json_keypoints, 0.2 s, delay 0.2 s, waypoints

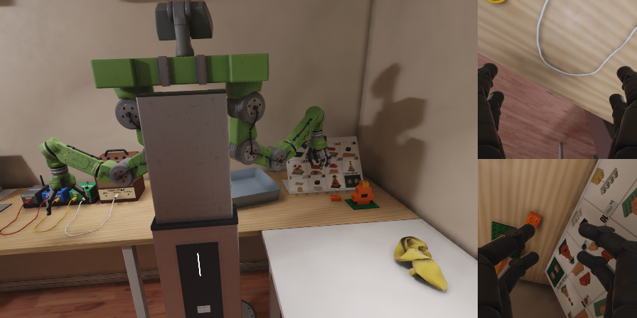R 309 -584 190, 5 -15 -99, 93 37 0, 47, tips 19 -32 147, 18 31 146, -18 32 147, -18 -31 147. L 155 567 136, 0 0 -100, 51 -86 0, 126, tips 18 74 147, 18 -74 147, -18 -74 147, -18 74 147. Base. Camera -912 -102 673, 94 -6 -33, -8 -100 -4
{"right": {"points": [302.2, -566.2, 308.4, 277.6, -596.6, 190.1, 339.9, -572.1, 189.8], "thumb": [18.8, -31.7, 146.7], "index": [18.4, 31.3, 146.3], "middle": [-18.4, 31.6, 146.6], "ring": [-18.4, -31.2, 146.8]}, "left": {"points": [155.6, 566.9, 255.5, 192.3, 504.4, 135.2, 117.8, 630.1, 135.8], "thumb": [18.4, 74.0, 146.6], "index": [18.4, -74.1, 146.5], "middle": [-18.4, -74.1, 146.5], "ring": [-18.4, 74.1, 146.5]}, "base": [0.0, 0.0, 0.000]}

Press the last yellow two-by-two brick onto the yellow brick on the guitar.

{"right": {"points": [342.2, -458.2, 297.4, 331.1, -498.3, 180.0, 383.5, -457.4, 179.9], "index": [18.4, 31.6, 146.2], "middle": [-18.4, 31.8, 146.6], "ring": [-18.4, -31.5, 146.8]}, "left": {"points": [155.4, 566.8, 255.5, 192.2, 504.0, 135.3, 117.7, 629.7, 135.6]}, "base": [-0.1, 0.0, 0.000]}
